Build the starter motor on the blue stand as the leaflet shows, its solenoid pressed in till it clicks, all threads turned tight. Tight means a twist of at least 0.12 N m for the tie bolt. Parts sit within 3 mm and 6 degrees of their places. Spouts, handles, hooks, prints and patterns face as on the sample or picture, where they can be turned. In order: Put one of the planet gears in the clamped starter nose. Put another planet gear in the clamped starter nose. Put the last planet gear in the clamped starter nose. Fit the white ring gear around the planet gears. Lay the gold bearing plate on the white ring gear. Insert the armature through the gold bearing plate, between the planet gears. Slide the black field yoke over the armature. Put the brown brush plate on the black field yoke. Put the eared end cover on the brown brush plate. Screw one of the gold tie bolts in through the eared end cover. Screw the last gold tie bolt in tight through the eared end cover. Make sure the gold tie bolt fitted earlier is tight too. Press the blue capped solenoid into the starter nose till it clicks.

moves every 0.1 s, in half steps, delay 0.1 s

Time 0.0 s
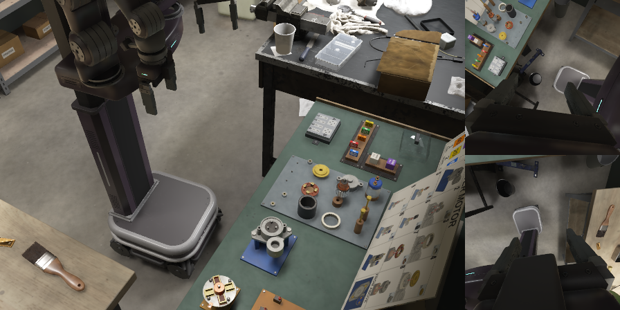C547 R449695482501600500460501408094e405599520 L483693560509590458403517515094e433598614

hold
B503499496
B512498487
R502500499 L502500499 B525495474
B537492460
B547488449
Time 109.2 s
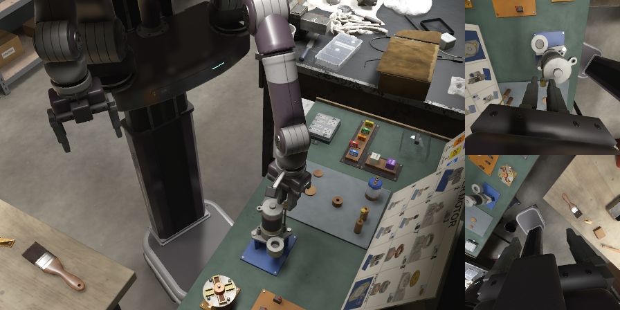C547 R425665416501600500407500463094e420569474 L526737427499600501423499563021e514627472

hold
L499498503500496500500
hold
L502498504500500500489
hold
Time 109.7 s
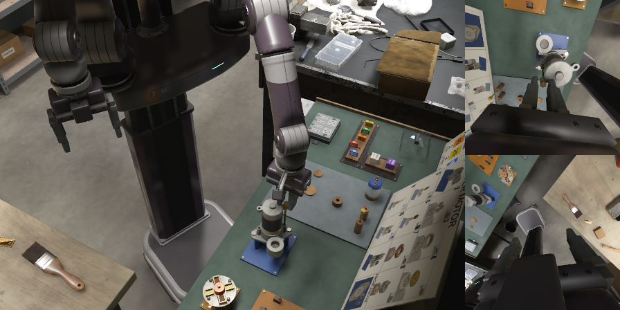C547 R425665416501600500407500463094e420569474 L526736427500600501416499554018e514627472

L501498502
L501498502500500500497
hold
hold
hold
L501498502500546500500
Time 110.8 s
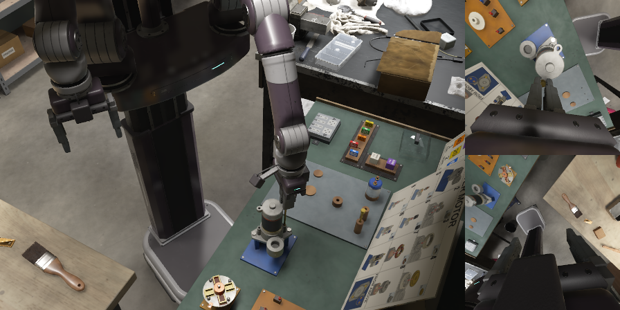C547 R425665416501600500407500463094e420569474 L526737427500600501481499598011e514627472

L500498504500608500500
L500498504500610500500
L500498504500612500500
L501498506500610500500
L501498506500610500500
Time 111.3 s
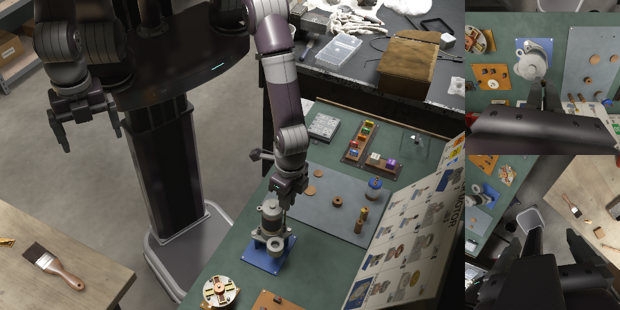C547 R424665416501600500407500464094e420569474 L526737427500600501572500569011e514627472

L501498506502610499500
L502498508502610499500
L502498508500610500500
L504498507500610500500
L504498507502610499500
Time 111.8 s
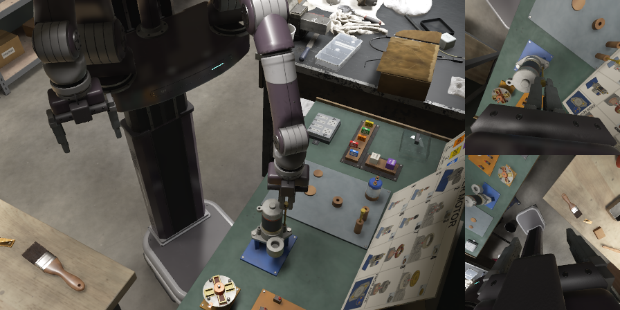C547 R424665416501600500407501464094e420569474 L526737427500600500597501477011e514627472

L504500507502608499500
L506500506502608499500
L506500506500610500500
L506498506499610498500
L506500506499610498500
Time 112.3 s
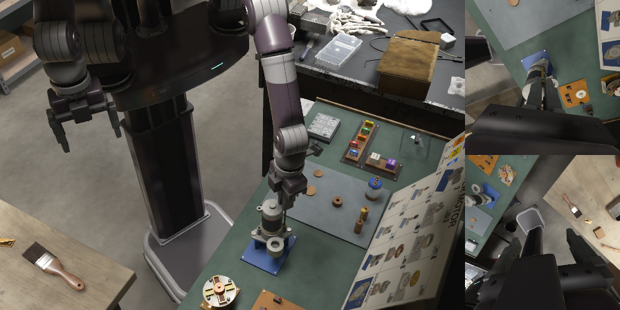C547 R424665416501600500407501463094e420569474 L525737427499600501534501406011e514627471

Re499500498 L507500505501610497500e498506505
L507500505501608497500
R502498504 L506500503499608498500
L506500503500610500500
L506498503500604500500
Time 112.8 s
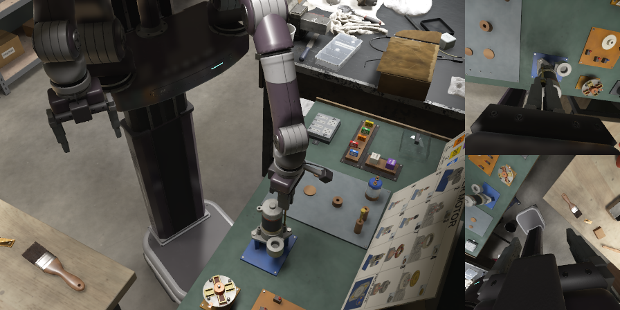C547 R424665416501600500407501463094e420569474 L525737427499600501440500420011e514628472

L506498503499572498500
L505498502499538498510
L505498502499516498500
hold
hold
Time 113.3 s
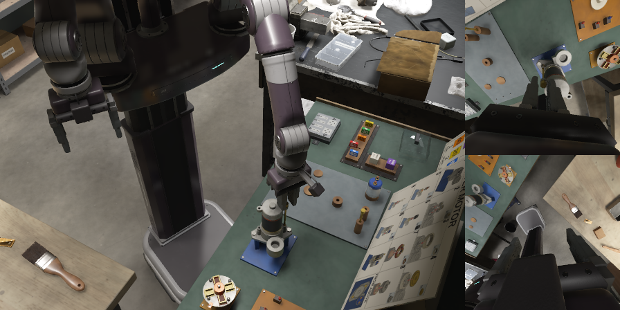C547 R425665416501600500407500463094e420569474 L526737427499600501410500455021e514628472

L499498503500492500500
L499498503500456500500
L499498503500416500500
L499498503500394500500
L499498503500388500500
